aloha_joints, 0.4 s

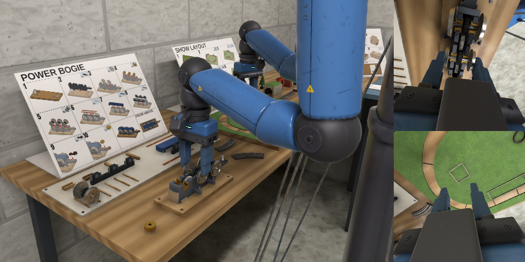R joints 39 -9 120 0 -112 1, 305 -400 117, 0 0 -100, -64 -77 0, 40. L joints -29 -15 118 0 -102 -77, 307 91 74, 1 -1 -100, -96 28 -1, 51. Torso joints 818. Base. Camera 33 772 460, 34 -86 -37, -93 -37 0
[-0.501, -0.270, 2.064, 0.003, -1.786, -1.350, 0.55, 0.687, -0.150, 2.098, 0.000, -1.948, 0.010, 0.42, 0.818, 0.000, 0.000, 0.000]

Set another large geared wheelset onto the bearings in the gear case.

[-0.501, -0.272, 2.042, 0.003, -1.763, -1.351, 0.44, 0.687, -0.150, 2.097, 0.000, -1.948, 0.010, 0.42, 0.818, 0.000, 0.000, 0.000]
